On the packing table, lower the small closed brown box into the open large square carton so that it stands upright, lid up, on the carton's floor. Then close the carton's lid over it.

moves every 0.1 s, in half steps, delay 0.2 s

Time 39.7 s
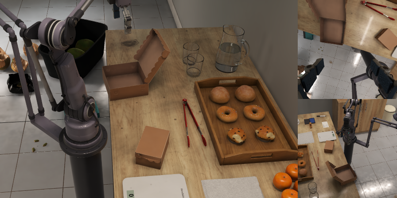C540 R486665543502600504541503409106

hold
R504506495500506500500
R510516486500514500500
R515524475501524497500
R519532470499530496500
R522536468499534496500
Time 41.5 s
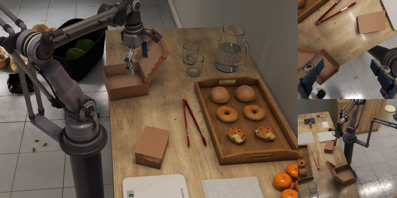C540 R503694517513599494450501414106

R523540463496536498500
R524538464495536496500
R524538464495536496500
R521538464496536498500
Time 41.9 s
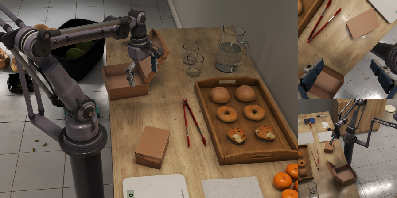C540 R509704508512598487425501434106

R521540464496536498500
R521540464494536499500
R522540465494536499500
R521542466493538497500
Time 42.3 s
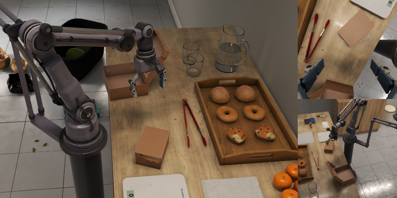C540 R513712501509598482411500454106

R516544467493538497500
R513544469494536499500
R514546471494536499500
R511548473494536499500
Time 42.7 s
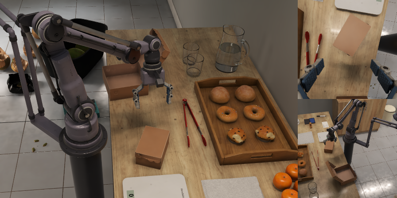C540 R517723493504597475401500484106

R509552474496536501500
R506552477496536501500
R504550481496534501500
R500544486496528501500
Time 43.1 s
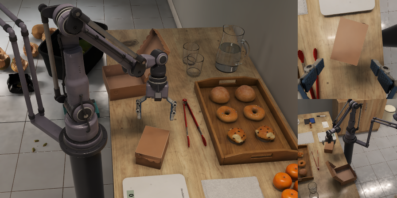C540 R519733488497596472400500509106

R499536491496522501500
R498522494497514499500
hold
hold
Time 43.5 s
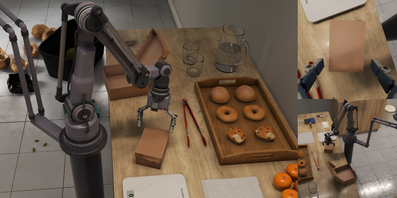C540 R519740486492595470403500526106

hold
hold
R499518498
R498536494500498500500
R499542491
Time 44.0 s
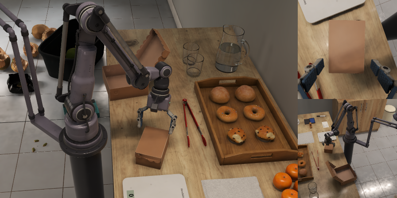C540 R519742486492595470403500526106

R496542491
R497536492
R498526494501500502500
R499518496
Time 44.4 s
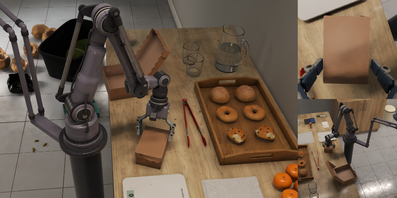C540 R518751484493595470403501525106

R499510498
R500504500
hold
hold
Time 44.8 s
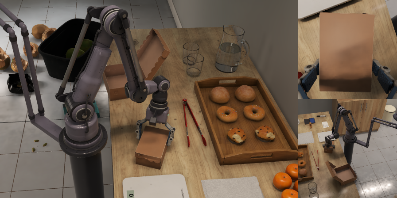C540 R518754483492595470403500525106

R500500500500500500491
hold
hold
hold
hold
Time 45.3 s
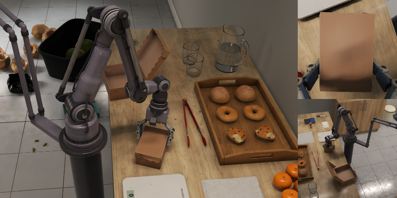C540 R518754483492595470403500525101

hold
R493480505500490500500
R488456511500480500500
R482438517500472500500
R477428523500468500500
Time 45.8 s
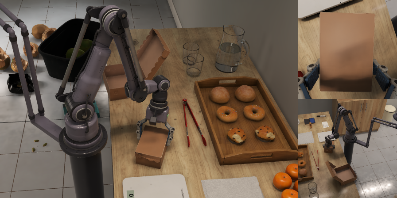C540 R517750484493595470402499520101

R473432531500464500500
R472442536500462500500
R469454543500462500500
R465466548500462500500
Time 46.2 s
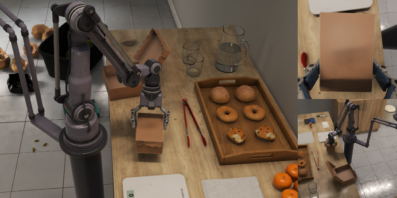C540 R512736489501595469400499496101

R463480552500462500500
R461490556501462502500
R461496560501462502500
R460498561503462501500
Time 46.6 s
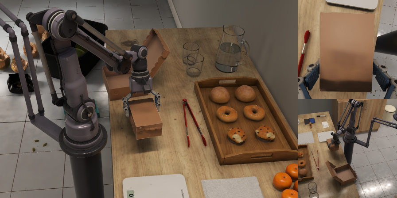C540 R503730501511595471407500464101

R459500564503462501500
R460500561501464502500
R461500563501464502500
R460502561501464502500
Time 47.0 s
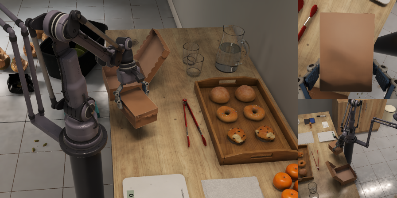C540 R496729513518595475419500442101

R461502560500462500500
R464502561500462500500
R466502564501462502500
R468502563501464502500
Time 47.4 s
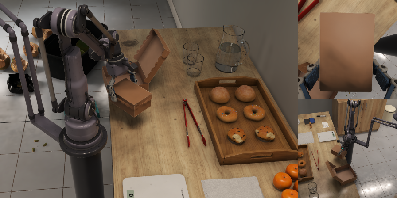C540 R487729526525595481439500421101

R472502562500464500500
R476504565500462500500
R482504566501462502500
R486504565501464502500
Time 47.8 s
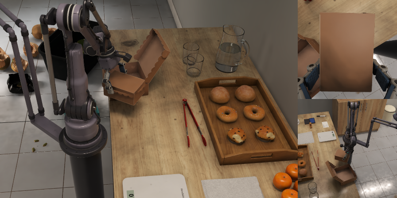C540 R480730540529595488463500407101

R489506566500464500500
R492508566502464499500
R496508568503462501500
R500508568503462501500
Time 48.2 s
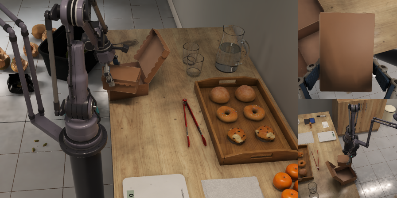C540 R477731557531595497494499400101

R505508564500466500500
R507508560500468500500
R507508549502474499500
R506506534502480499500
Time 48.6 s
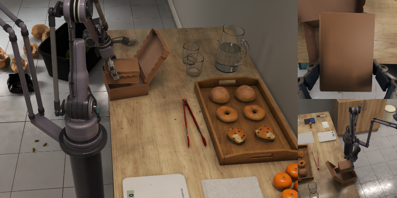C540 R477733569530595505518499402101

R505502518
R502500506
hold
R500500500500500500500
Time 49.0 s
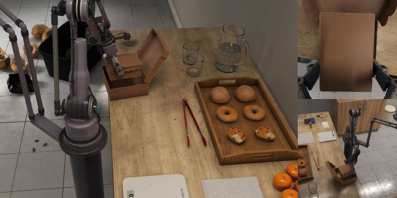C540 R478734576530595509530500404101

R502502499
R506518498
R508534497
R506550498
R502560499
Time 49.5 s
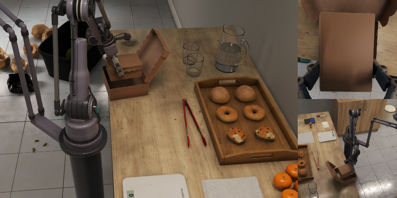C540 R479737576530595509530500405101

R500558500
R500554500
R500540500
R500524500
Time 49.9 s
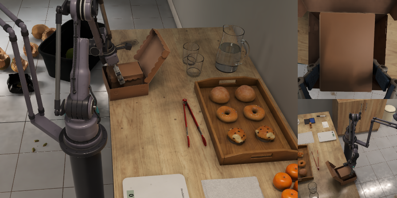C540 R480749576530595509530500405101

R500510500
hold
hold
R500500500
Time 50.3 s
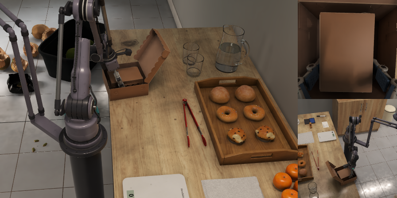C540 R480753576530595509530500405101

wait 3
R500500500500500500510
hold
R500502500
hold
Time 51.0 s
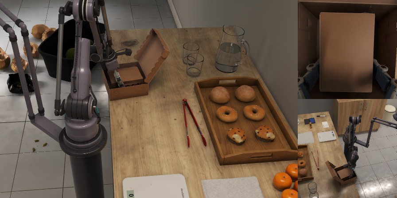C540 R480753576530595509530500405106

R500494500
R500476500
R500454500
R500434500
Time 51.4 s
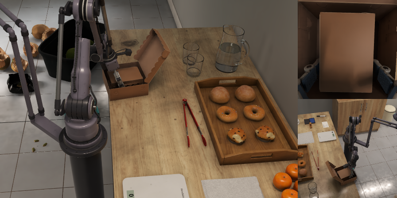C540 R480752576530595509530500405106

R507420503500500500484
R522410507
R540408512500500500460
R555410516502500499500
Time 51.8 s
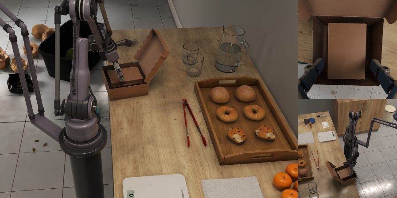C540 R482735576529595509530500405094

R561414519502500499469
R567414520501500497500
R570418520501500497473
R575424521
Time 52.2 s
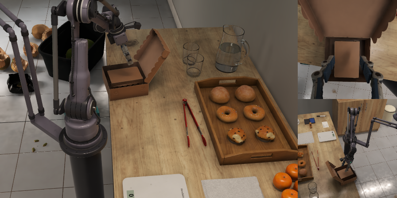C540 R492718580529595509530500404045

R576430523501500497489
R576436523502500496500
R572446521
R559462515
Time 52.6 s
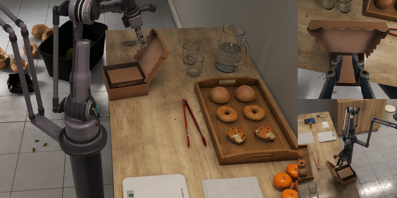C540 R508701584531595509530500404021

R541476511
R519490506
hold
hold
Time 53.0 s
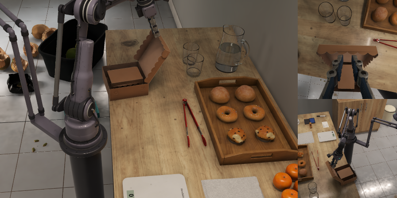C540 R519694587531595510530500404021

hold
R524502507
R549506515501500497500
R567514520
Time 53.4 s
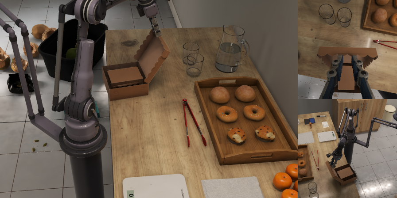C540 R521694588532594510530500405021

R570526520
R552548516
R522562507
R489544498
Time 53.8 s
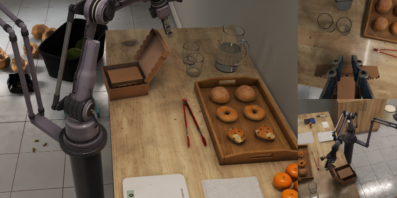C540 R534700592532594510530500404021

R464514490
R452490487501500497500
R451476485502500496500
R440472483502500492500
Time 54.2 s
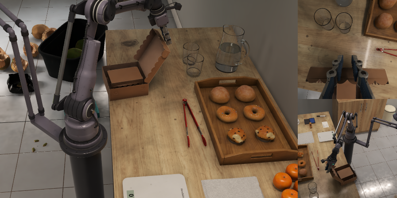C540 R529705591533594510530500404021

R428476479503500486500
R415484475506500477500
R406494472509500470500
R403508472509500467500
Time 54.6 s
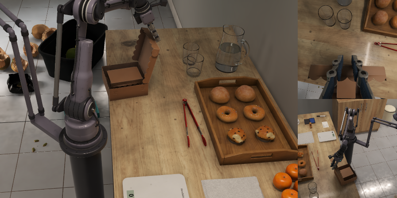C540 R513700586544589513530500405021

R406518472511500466500
R409532473510502469500
R410546474506502474500
R414558477505500482500
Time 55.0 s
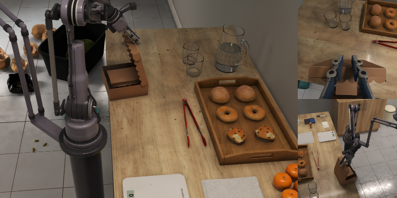C540 R493703580565574520529501404021

R422568478503500491500
R432580479
R442588482
R458586488
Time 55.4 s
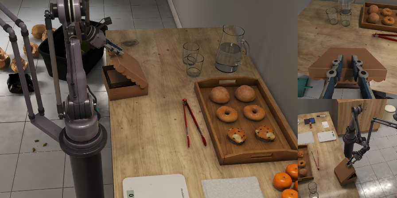C540 R476718575572566523529501404021

R471578493
R483560497
R493542497498500501500
R496526498
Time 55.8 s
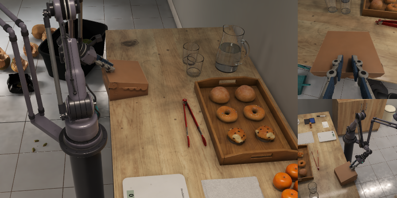C540 R469734573572566523529501404021

R497516499
R500510500
R501508502
R500506500
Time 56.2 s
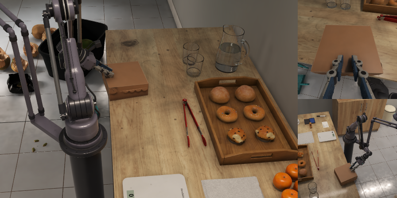C540 R468739572572566522529500404021

R500506500
hold
hold
hold
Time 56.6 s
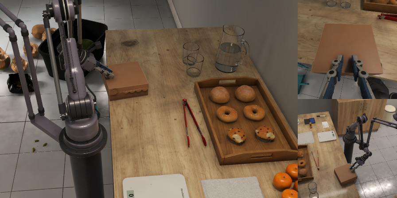C540 R468740572571566522529500404021

R500502500
R500500500500500500504
R497478499
R494450499500500500531
R488426496
R482410495500500500540
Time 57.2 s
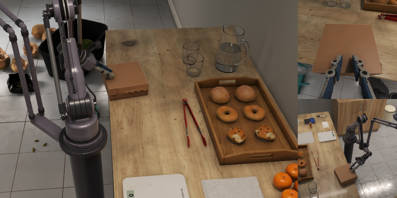C540 R468737572571566522529500404028

R478406493500500500534
R476410493499500498540
R479426495
R488448496
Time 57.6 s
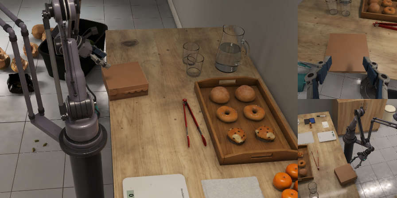C540 R464718571571567522529500404092

R493472497
hold
hold
hold
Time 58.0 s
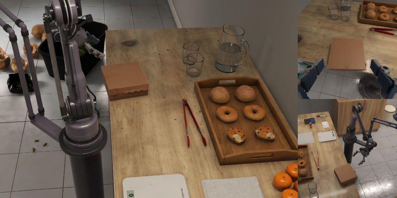C540 R461708570571567522529499404106

R500500500
hold
hold
hold
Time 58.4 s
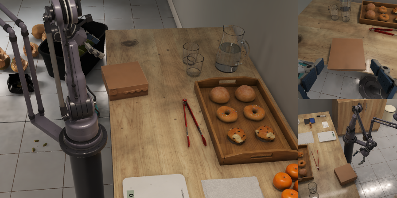C540 R461708570572566522529499404106

hold
hold
hold
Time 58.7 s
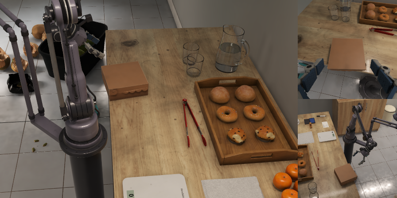C540 R461708570572566522529499404106

hold
hold
hold
hold
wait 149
done
